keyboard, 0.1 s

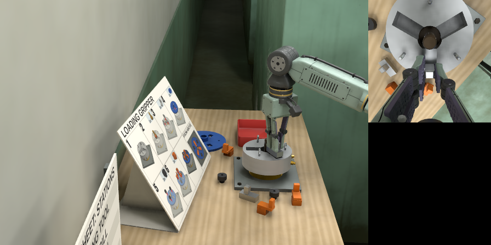R 265 668 1372, 0 100 0, 90 0 43, 13. Base. Camera 1656, 0 40 92, 100 0 0

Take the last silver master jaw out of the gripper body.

> r9 s1 x7
